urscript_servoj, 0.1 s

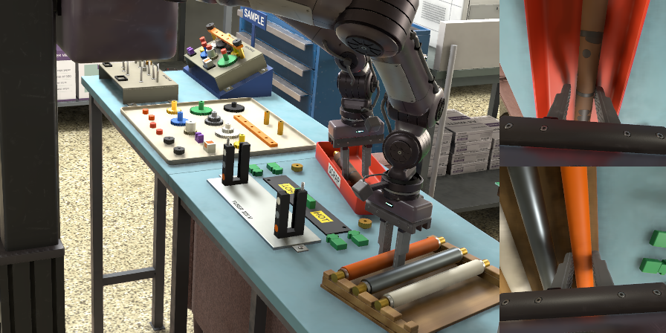R joints 82 49 -122 87 -52 -3 -64, 467 -306 31, 1 0 -100, -22 98 0, 25. L joints 75 -4 -125 33 -53 15 35, 615 59 25, 10 -2 -100, -97 23 -10, 34. Torso joints 930. Base. Camera -332 -1357 706, 41 83 -37, 91 -41 6
servoj([1.4385, 0.8481, -2.1269, 1.5106, -0.9031, -0.0580, -1.1187]) # right
rq_move(197) # right
servoj([1.3151, -0.0732, -2.1776, 0.5803, -0.9234, 0.2534, 0.6126]) # left
rq_move(176) # left
set_torso([0.930])
set_base([0.000, 0.000, 0.0000])

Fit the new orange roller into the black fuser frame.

servoj([1.4581, 0.8647, -2.1225, 1.5370, -0.9225, -0.0608, -1.1138]) # right
rq_move(216) # right
servoj([1.3366, -0.0542, -2.1625, 0.6209, -0.9366, 0.2400, 0.6182]) # left
rq_move(165) # left
set_base([0.000, 0.000, 0.0001])
